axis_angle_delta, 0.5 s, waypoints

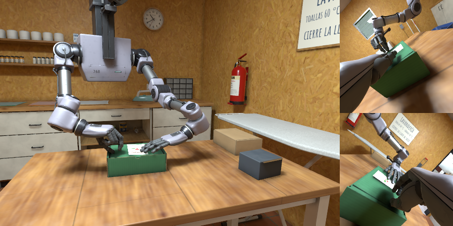R 546 -91 96, 15 45 -88, 28 84 47, 15, tips 15 33 124, 22 62 125, 5 63 126, -11 40 66, -27 37 60. L 580 103 32, -5 -32 -95, 16 93 -33, 27, tips 55 -104 74, 30 -141 99, 5 -151 104, -20 -145 97, -44 -122 85. Base. Camera 1329 -292 380, -86 49 -17, 49 87 2

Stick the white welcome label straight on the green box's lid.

right position: -0.1 0.0 -0.2; rotation: -0.07 0.67 0.74 0.2; gripper: 1.8; thumb: -0.1 -0.4 0.1; index: 0.0 0.1 0.1; middle: 0.0 0.0 0.0; ring: 0.0 0.0 0.0; little: 0.0 0.0 -0.1
left position: -2.6 -5.4 -0.6; rotation: -0.78 0.61 0.09 0.9; gripper: 2.1; thumb: 0.0 0.0 0.0; index: 0.0 0.2 0.3; middle: 0.0 1.0 0.8; ring: 0.0 0.0 0.0; little: 0.0 0.0 0.0
base: 0.0 0.0 0.0
